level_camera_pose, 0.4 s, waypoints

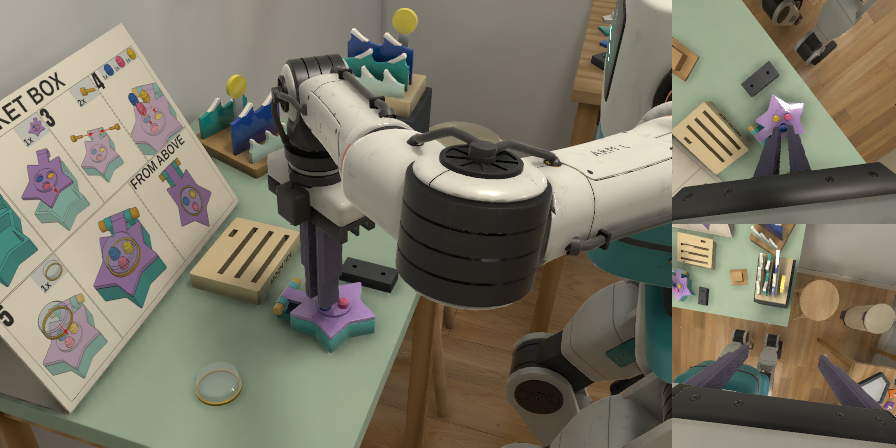R 242 305 1033, 0 100 0, 32 0 95, 128. L -21 569 634, 0 100 0, 63 0 -78, 13. Base. Camera 630, 0 60 80, 100 1 0
R561576508500600500532500595128 L495642408500600500563500422013 B500500500

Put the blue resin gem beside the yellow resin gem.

L494645408500600500563500422010
